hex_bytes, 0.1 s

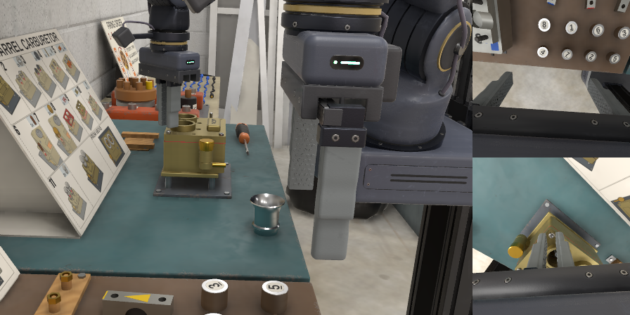R -110 214 901, 0 100 0, -71 0 70, 12. L 62 139 351, 0 100 0, -3 0 100, 110. Base. Camera 1128, 1 30 96, 100 -5 0

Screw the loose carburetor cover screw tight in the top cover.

8017FD7FB7FE7FF55AE32800800800800800800000800800800
